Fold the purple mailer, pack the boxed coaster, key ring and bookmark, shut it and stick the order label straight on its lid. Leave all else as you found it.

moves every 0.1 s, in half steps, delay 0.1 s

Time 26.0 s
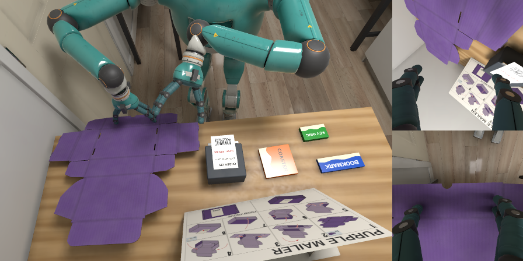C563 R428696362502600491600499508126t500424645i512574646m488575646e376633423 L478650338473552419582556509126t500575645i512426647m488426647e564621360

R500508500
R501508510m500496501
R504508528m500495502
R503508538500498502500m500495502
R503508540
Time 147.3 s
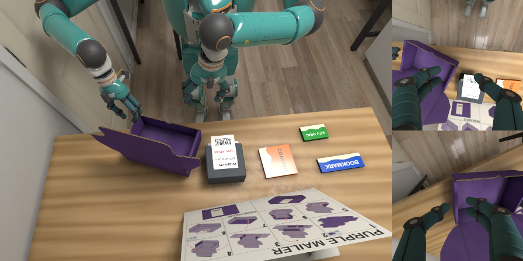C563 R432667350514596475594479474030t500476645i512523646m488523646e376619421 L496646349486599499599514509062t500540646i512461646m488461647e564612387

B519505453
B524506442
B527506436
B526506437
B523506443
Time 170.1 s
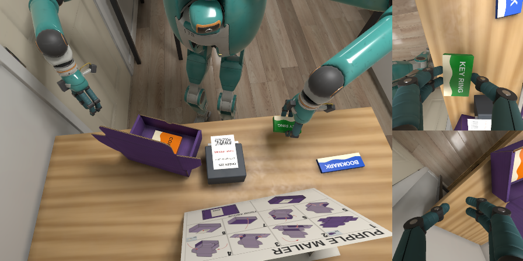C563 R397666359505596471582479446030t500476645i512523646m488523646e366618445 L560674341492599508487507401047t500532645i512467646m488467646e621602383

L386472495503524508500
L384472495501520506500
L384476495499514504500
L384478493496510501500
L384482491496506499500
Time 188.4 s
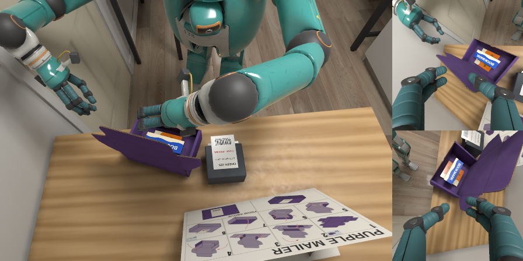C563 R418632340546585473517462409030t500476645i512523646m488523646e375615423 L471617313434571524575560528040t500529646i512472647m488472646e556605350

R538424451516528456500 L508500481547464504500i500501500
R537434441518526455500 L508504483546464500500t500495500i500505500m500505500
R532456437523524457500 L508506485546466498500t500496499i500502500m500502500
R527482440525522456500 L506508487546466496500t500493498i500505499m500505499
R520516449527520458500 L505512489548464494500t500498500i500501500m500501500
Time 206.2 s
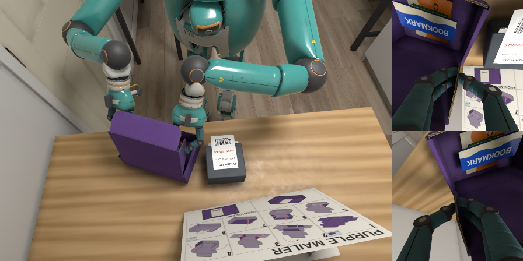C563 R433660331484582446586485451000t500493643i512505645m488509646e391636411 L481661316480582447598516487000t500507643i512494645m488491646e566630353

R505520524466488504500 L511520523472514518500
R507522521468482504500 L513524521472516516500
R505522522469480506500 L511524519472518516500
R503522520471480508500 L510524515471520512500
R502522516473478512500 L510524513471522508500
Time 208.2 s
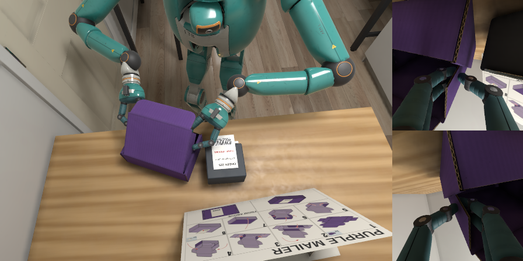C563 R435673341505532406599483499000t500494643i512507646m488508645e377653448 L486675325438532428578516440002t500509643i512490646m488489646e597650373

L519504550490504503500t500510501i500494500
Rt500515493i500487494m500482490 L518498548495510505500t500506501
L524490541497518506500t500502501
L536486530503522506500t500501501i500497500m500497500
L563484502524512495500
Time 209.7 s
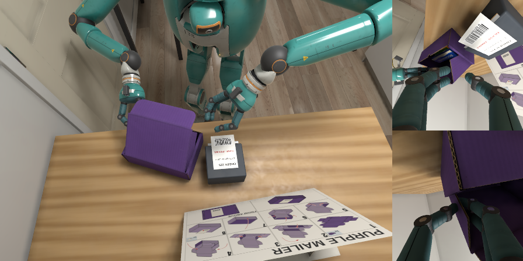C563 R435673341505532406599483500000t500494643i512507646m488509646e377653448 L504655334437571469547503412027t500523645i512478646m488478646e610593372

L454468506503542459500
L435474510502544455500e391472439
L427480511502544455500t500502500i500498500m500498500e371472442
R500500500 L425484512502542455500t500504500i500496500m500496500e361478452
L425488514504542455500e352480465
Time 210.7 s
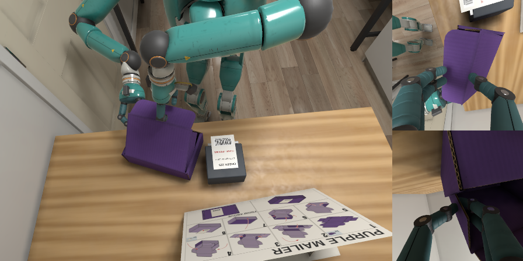C563 R435673341505532406599483499000t500493643i512507646m488509646e377653448 L467648343493600503476501403040t500529645i512472646m488472647e544583355

L465508513
L496500501498500500500
hold
hold
L494508499
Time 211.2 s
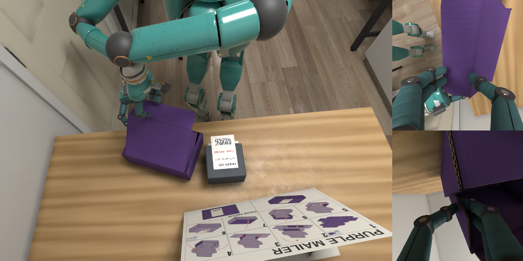C563 R435673341505533406599484499000t500493643i512507646m488509646e377653448 L456650346501600503469503405040t500529645i512472646m488472647e529586358

L489516495
L487520494
L485522494502498500500
L489520495
hold
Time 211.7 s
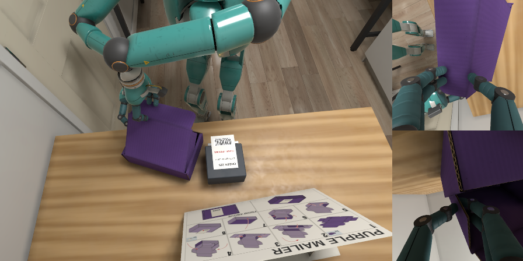C563 R435673342505533406599483499000t500493643i512507646m488509646e377653448 L453654345501600503469503405039t500528645i512472646m488472647e526588358

Lt500501501
hold
Rt500512494i500488494m500482490
Rt500506498i500494498m500492496
Rt500499500i500501500m500501500
R500496498t500498500i500502500m500502500 Li500501500
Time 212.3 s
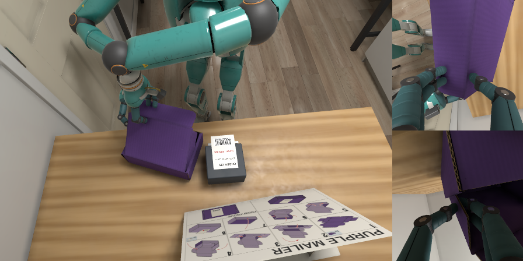C563 R435673341505532406599483500000t500493643i512507646m488509646e377653448 L453654345501600503470503405041t500530646i512472646m488472647e525589359

Rt500501500i500499500m500499500
R500500500500500498500t500500499i500500499m500500499 Lt500499500
Rt500497500i500503500m500503500 L500504502
R506502513498498500500t500492500i500509500m500507500 Lt500498499
R512504533494496503500t500490501m500508500
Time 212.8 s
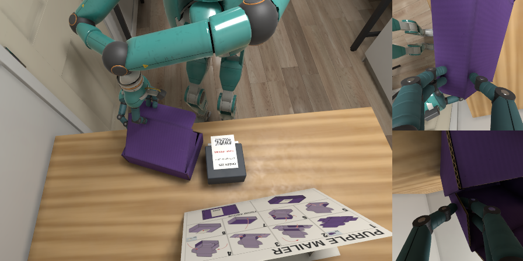C563 R435672341505532405598483500002t500491644i512509646m488511646e377653448 L453655345501600503470503405042t500531646i512472646m488472647e525589359

R516504546494492503500t500493502m500504501 Lt500497499
R516498546496486501500t500497501i500502500
R508492543496480497500
R497488543497478492500t500498500i500502500m500502500
R463488539515486490500m500502500e452408536
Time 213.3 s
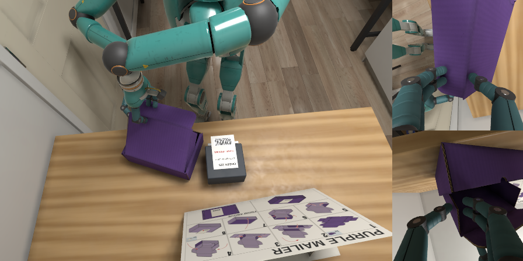C563 R438672352515527405598483511018t500482645i512517646m488517647e374652458 L453655345501600503470504405040t500529645i512472646m488472647e525589359

R421488530539500489500
R424486506549504488500
R453486476545502486500
R473486459538500485500 Lt500499500
R478486456536498485500
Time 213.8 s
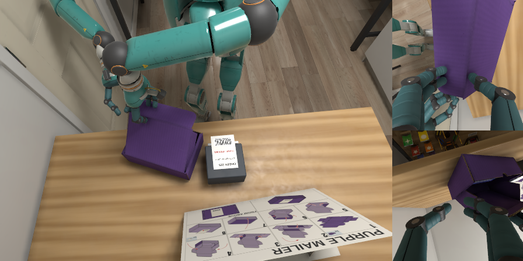C563 R425669356523552418595469507022t500480645i512519646m488519647e364621459 L453655345501600503470504405040t500529645i512472646m488472647e525589358

R480486458535498487500e507434447
R481486460535498487500 Lt500499501
R480486456537498487500e513476446
R479490446540498483500e520512433
R482492438544496480500e528528418
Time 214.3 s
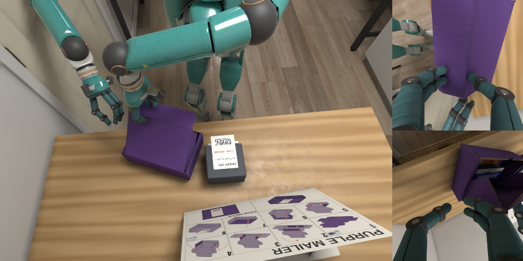C563 R419665344532572438590457497022t500480645i512519646m488519647e366607445 L453655345501600503470503405040t500529646i512472646m488472647e525589359

R488500435540496479500e537528411
R493514434532500482500
R493516430526502484500 Lt500500499
R494520436524502485500 Lt500501499
R499522448518502486500
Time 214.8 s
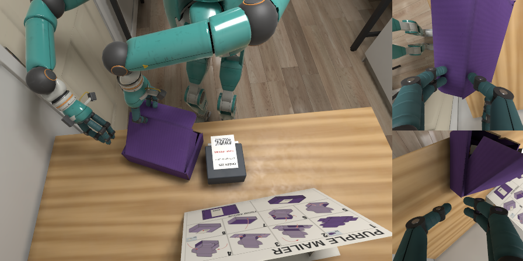C563 R416667327547581466582445482022t500480645i512519646m488519647e377615421 L453655345501600503470503405039t500528646i512472646m488472647e525589358

R505522459512502486500
R505522463508502487500
R505524463509502489500
R520530465506500485500
R548548468497500478500
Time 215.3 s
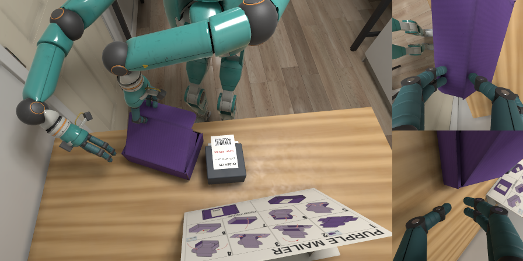C563 R418672315558578476574438474022t500480645i512519646m488519647e394621403 L453655345501600503470503405040t500529645i512472646m488472647e525589359

R569560473491502475500
R574554478491502479500
R562536484494502487500
R533518494497500494500
R508504499
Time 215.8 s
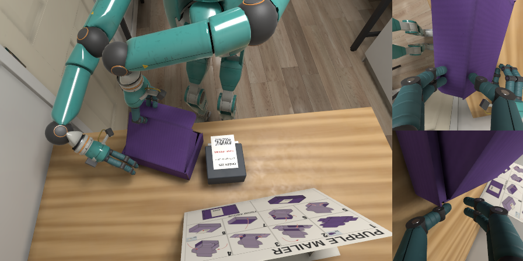C563 R435685309571565473560424477022t500480645i512519646m488519647e411631396 L453655345501600503470504405040t500529645i512472646m488472647e525589358

Lt500500501
hold
hold
R499502504500502500500 Lt500499500
R500502512500504500500 L500504500496500501500
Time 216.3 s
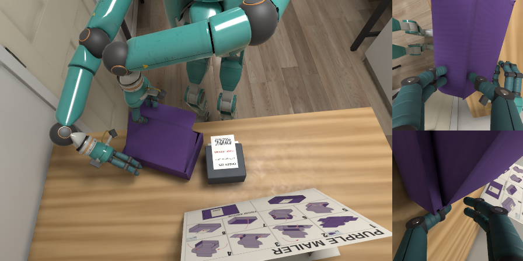C563 R436685309572564473560423478022t500480645i512519646m488519647e411631396 L453655345501600503470504405040t500529646i512472646m488472647e525589358

R498504516 L500522502484502504500
R498502514502502498500e470500520 L500538502473504508500
R501500508502502500500e483496510 L501542496467504510500e518486496
L499536490465502513500
L497538490467500512500i500501500m500501500
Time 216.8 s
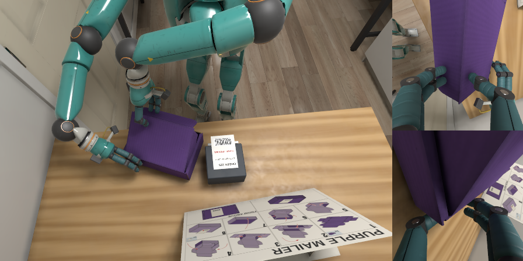C563 R436685312571564471560423476022t500480645i512519646m488519647e402633402 L453662344495598482468482407041t500529646i512471647m488471647e528587358

L498544496469500512500
L503548506473500510500i500502500m500502500
L506546513479500509500
Ri500499501 L506534511488500504500
Lt500494499
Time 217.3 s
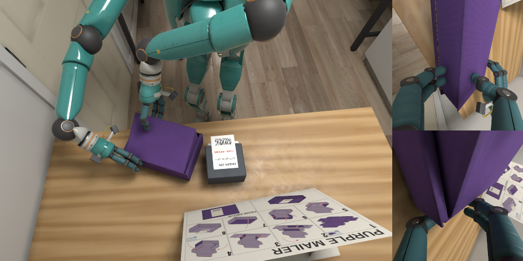C563 R436685312571564471560424475022t500480645i512519646m488519647e402633402 L453670345485589458471455416047t500535646i512471647m488471647e529587358

R498502498 Lt500488498i500504499m500504499
Li500503499
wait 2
Ri500499499 L502516498
L501510496504498498500
L499504494
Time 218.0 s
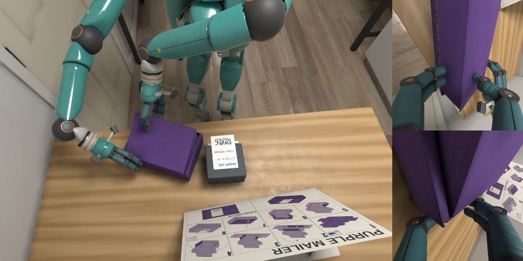C563 R436686312571564471559423475023t500480645i512520647m488519647e402633401 L453670345485589457471454416047t500536645i512471646m488472646e528587358

L499498490t500489499i500504500
Ri500498499 L498498486504500498500
L496498484t500492499e498496502
L498500488
L499502492i500506499m500506499
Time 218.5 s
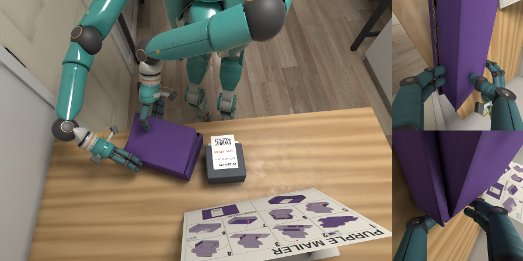C563 R436685312571564471560424475022t500480645i512519646m488519647e402633401 L452669343486590458471456415042t500529645i512470647m488470647e528586358

Ri500499500 L501508496
L502512498
L502516500
L502516500
L502514498
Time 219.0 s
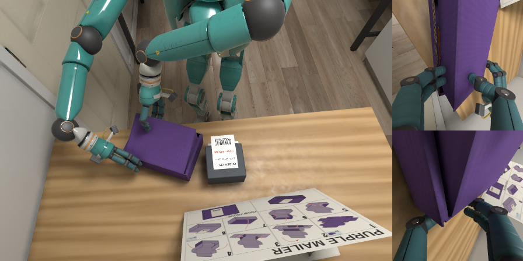C563 R436685312571564471560424475022t500480645i512519646m488519647e402633401 L452671343485590458471455415040t500528645i512471647m488471646e528586358

hold
hold
hold
L502504502515498494500t500498500
L505504507531500488500t500499500
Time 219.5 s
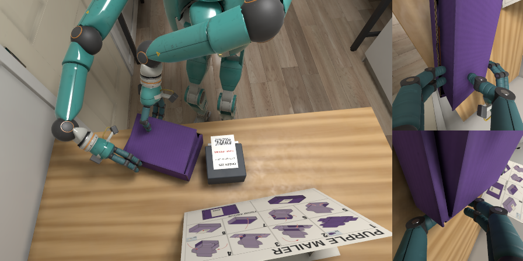C563 R436685312571564471560424475022t500480645i512519646m488519647e402633401 L452672344486590459471457415039t500527644i512471647m488471646e528587358

L505504507537500487500t500498500
L505506509537500487500i500502499m500502499
L503508510537500487500i500499500m500499500
Ri500501500 L501512506537500487500m500499501
L500520502539500487500t500500501i500497501m500497501
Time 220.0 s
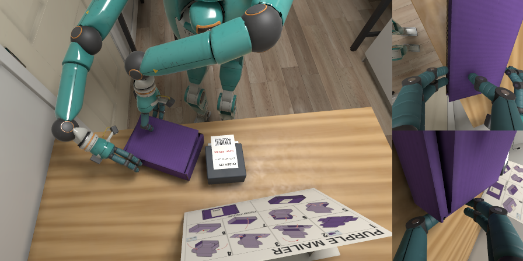C563 R436685312571564471560424476022t500480645i512518646m488519647e402633401 L454673346496599489468489406037t500529645i512474646m488475646e528593357

L500524502535500487500
L501518504521500493500
hold
hold
L500500500500500500500
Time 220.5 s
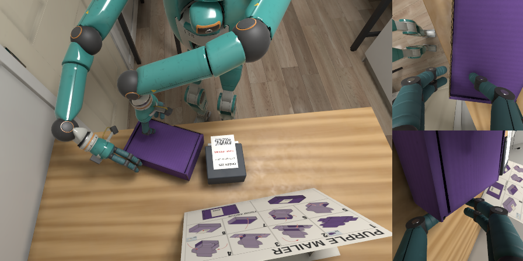C563 R436685312571564471560424476022t500480645i512519646m488519647e402633401 L454676347503600508468508406040t500530646i512472646m488472646e524601357

hold
Lt500499499
hold
hold
L500504502
L501510504502502500500t500501500
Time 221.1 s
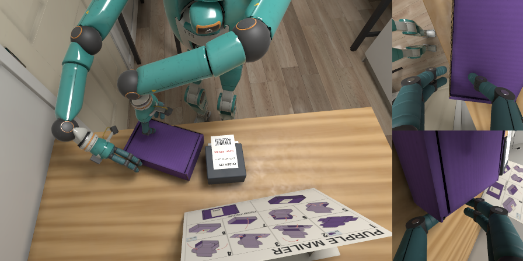C563 R436685312571564471560423476022t500480645i512519646m488519647e402633401 L454676347503600508468508406039t500528645i512472646m488472646e524601357

L501512506504504499500
L501514506t500501501
L501516506
hold
L501516506506502497500
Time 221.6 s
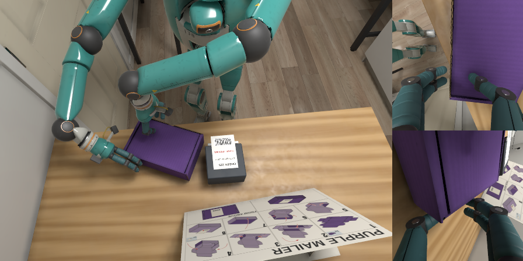C563 R436686312571564471560424476022t500480645i512519646m488519647e402633401 L454677347503600508467508406040t500529645i512472646m488472646e524602357

hold
Lt500501502
hold
R496496499 L501510508
R479486495 L501482508
R461470495500500502500 L504450503t500496501i500504500m500504500
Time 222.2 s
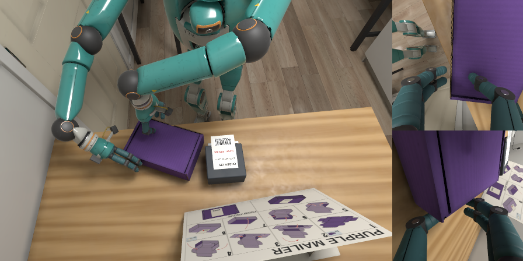C563 R435685312571564472560424475022t500480645i512519646m488519647e402633401 L454676347503600508467509406041t500530646i512472646m488472646e524602357

R451450508503498510500 L529432478t500493499i500505500m500505500
R445440527506496517500t500496500i500504500m500505500 L559440458t500493499e555460485
R443436540509496523500t500487500i500513500m500513500 L574448448t500494499i500505500m500505500e566464483
R441432542509496523500t500479500i500521500m500521500 L574454446500500500500t500496500i500505500m500505500e563474486
R454420530506496515500t500474500i500526500m500526500 L546472466t500496499i500502500m500502500e539486493
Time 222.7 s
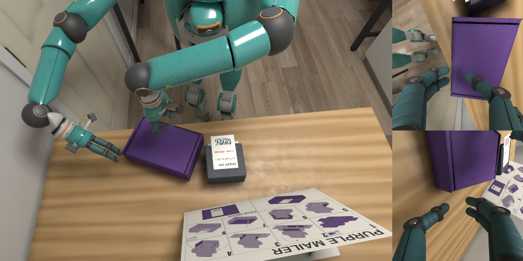C563 R420671317562575476570434474036t500473645i512526647m488526647e393623405 L467661339503599510466511406027t500522646i512478646m488478646e534593354

R468418516505498507500t500472500i500528500m500528500 L517492490t500490497i500507498m500507498
R485450506t500473500i500529500m500526500 Lt500497499i500502499m500502499
Rt500471499i500528499m500529499 Lt500494498i500505499m500505499
Rt500483500i500519499 Lt500505502i500498501m500498501
Li500498501
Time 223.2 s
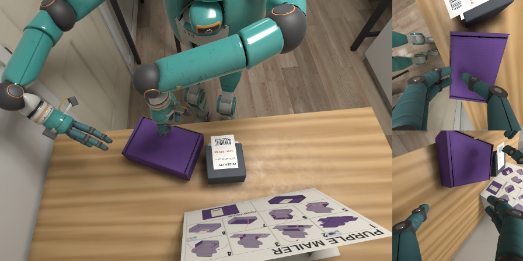C563 R414657321558579479574438473119t500431646i512567647m488567647e388613407 L471659336504599510466511406015t500515644i512483645m488483645e540591354

R500500500t500496500i500504500
B499500502
B494497513
L500500500 B486491530
Rt500501500 B479487546
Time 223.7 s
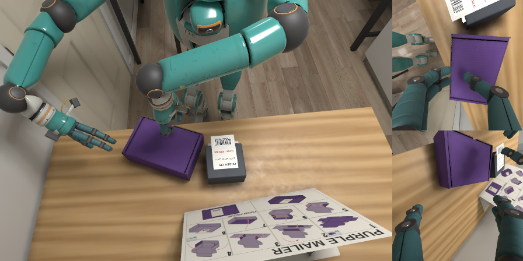C563 R418657320559579481575438475126t500424646i512574647m488574646e389613407 L474659337503599510469511406022t500520646i512481646m488481646e541591355

Rt500501500 B475485553
B476486550
B482489537
B492495518
hold
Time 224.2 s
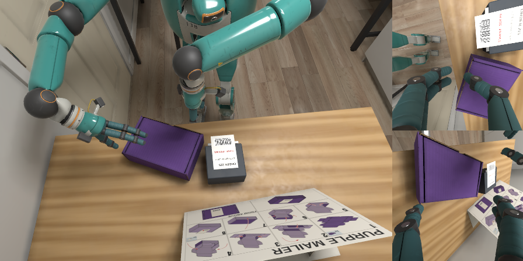C563 R439657321561579491578438488126t500425646i512574647m488574646e397613401 L491658347501599510485510402022t500520646i512481646m488481646e555591376

hold
hold
hold
hold
hold
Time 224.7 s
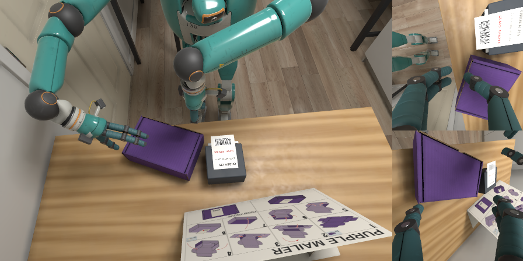C563 R439657320561579491578438488126t500425646i512574647m488574646e397613400 L491658346502599510485510402022t500520646i512481646m488481646e555591376

hold
R500500500 L492516499476496499500
L484530504451492498500
L485534522443490497500
L489536540445490499500
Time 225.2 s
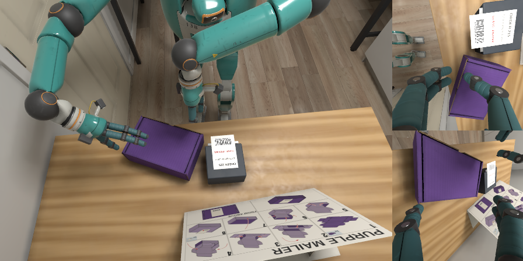C563 R439657320561579491578438488126t500425646i512574647m488574646e397613400 L489663346503599487489487401022t500520646i512481646m488481646e557589377

L503540542444492501500
L522544531444492501500
L541544509444492503500
L555540489444494503500
L564524480444494505500
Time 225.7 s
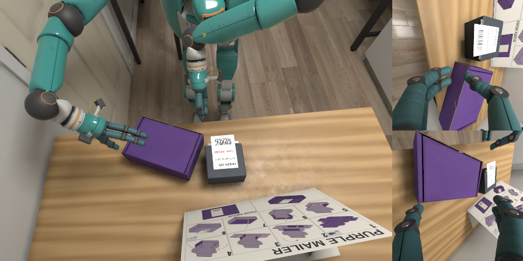C563 R439657320561579491578438488126t500425646i512574647m488574646e397613400 L493672352505582443495443418022t500520646i512481646m488481646e554586378

L564506480442494505500
L559484488442496505500
L550474500446496507500e485524496
L529478502466496504500
L508492501488498502500
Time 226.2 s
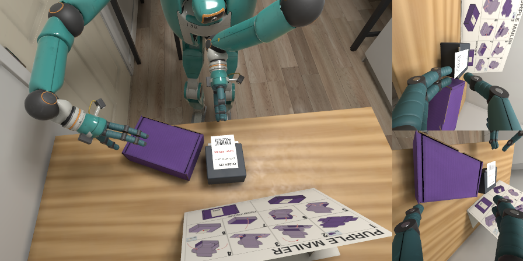C563 R439657320561579491578438488126t500425646i512574647m488574646e397613400 L510671349505540408502408460022t500520646i512481646m488481646e554594376

hold
hold
hold
hold
L498518486492500499500
L497536474482498498500t500498500i500502501m500502501
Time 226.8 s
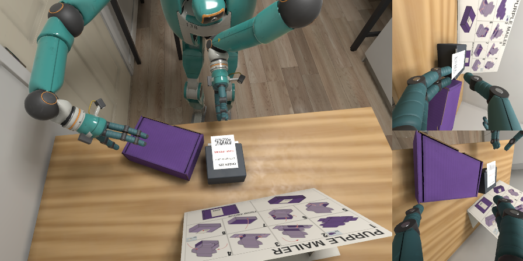C563 R439657320561579491578438488126t500425646i512574647m488574646e397613400 L510670348505537407502407463022t500520646i512481646m488481646e553595376

L496544468478498499500t500496499i500502500m500502500
L496538468480498499500t500498500i500502500m500502500
L500524470
L500510470496500501500
L502502469
